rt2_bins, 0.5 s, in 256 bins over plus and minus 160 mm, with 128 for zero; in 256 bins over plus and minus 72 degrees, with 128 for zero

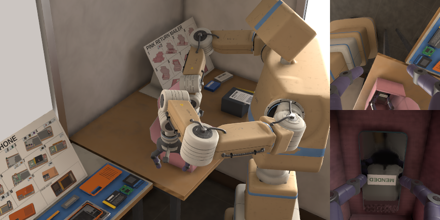R 331 -147 833, -1 0 -100, -90 44 0, 53, tips 0 -38 146, 0 31 146. L 374 206 1020, -1 -17 -98, 100 -4 0, 72, tips 0 44 146, 0 -44 146. Base. Camera 227 1471 2135, 11 -82 -57, -99 -13 0

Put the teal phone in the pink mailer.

0 128 127 123 128 128 128 178 128 128 128 128 128 128 128 128 128 128 128 128 110 128 128 128 128 128 128 128 128 128
